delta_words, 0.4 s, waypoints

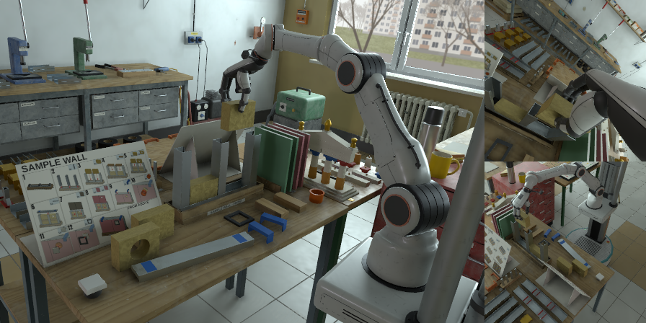R 5 368 1498, 1 100 -1, -71 1 70, 41, tips 22 34 176, 34 96 178, 9 96 178, -14 60 80, -31 59 72. Base. Camera 759, 3 36 93, 100 -9 0

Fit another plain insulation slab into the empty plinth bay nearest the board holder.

R right 6 down 21 away 19 tipaway 0 close 15t501515496i499493498m500493497r500500500l501500500
